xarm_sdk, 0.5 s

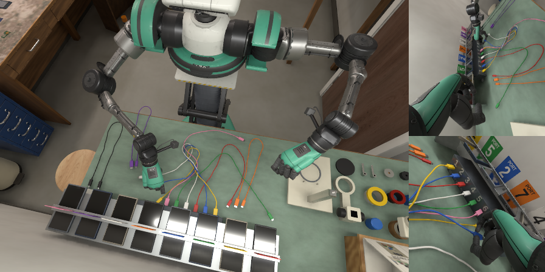R 536 -89 45, 6 -7 -100, 90 44 3, 1, tips 18 35 106, 20 58 108, 6 45 63, -10 43 56, -22 42 51. L 442 360 231, 33 16 -93, -42 91 0, 14, tips 17 -27 106, 17 -67 108, 7 -44 74, -10 -40 66, -21 -39 60. Base. Camera 673 130 909, -41 -9 -91, -20 98 0
right.set_servo_cartesian([535.8, -89.5, 44.6, 178.4, 5.1, 116.1])
right.set_gripper_position(10)
right.move_thumb(17.7, 35.3, 105.9)
right.move_index(20.4, 58.0, 108.1)
right.move_middle(6.4, 44.7, 62.9)
right.move_ring(-10.1, 42.6, 55.8)
right.move_little(-21.8, 41.6, 51.0)
left.set_servo_cartesian([441.7, 359.8, 231.1, 179.8, 21.5, -155.2])
left.set_gripper_position(123)
left.move_thumb(16.9, -26.7, 105.9)
left.move_index(17.2, -67.4, 107.5)
left.move_middle(6.5, -43.8, 73.8)
left.move_ring(-9.9, -40.3, 66.2)
left.move_little(-20.9, -39.3, 59.5)
base.move(0.0, 0.0, 0.0)

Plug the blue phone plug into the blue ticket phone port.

right.set_servo_cartesian([542.9, -51.4, 113.4, 179.1, 5.4, 147.9])
right.set_gripper_position(2)
right.move_thumb(18.7, 45.9, 100.4)
right.move_index(20.5, 47.0, 101.1)
right.move_middle(6.4, 44.8, 63.2)
right.move_ring(-10.1, 42.6, 55.7)
right.move_little(-21.4, 41.6, 51.1)
left.set_servo_cartesian([442.1, 359.7, 230.7, 179.8, 21.4, -155.2])
left.set_gripper_position(127)
left.move_thumb(16.9, -26.6, 105.9)
left.move_index(17.6, -67.2, 107.4)
left.move_middle(6.5, -43.7, 73.6)
left.move_ring(-9.3, -40.3, 65.8)
left.move_little(-20.6, -39.3, 59.0)
